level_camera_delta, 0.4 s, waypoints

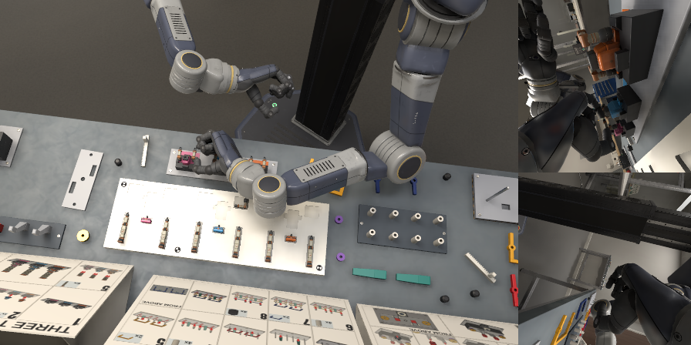R 84 913 509, 70 47 -53, 62 -4 78, 19, tips 16 23 107, 17 71 108, 6 44 74, -10 40 66, -21 39 60. L -124 950 406, -89 44 10, -11 1 -99, 12, tips 18 -28 107, 18 -65 108, 6 -45 62, -10 -42 56, -22 -42 51. Base. Camera 1006, 2 93 36, 100 -2 0

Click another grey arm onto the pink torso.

R500500500500500500501t500500500i500500500m500500499r500501499l500500500 L499501500499498500488t500492497i501508496m500500500r500500500l501500500 B500500500
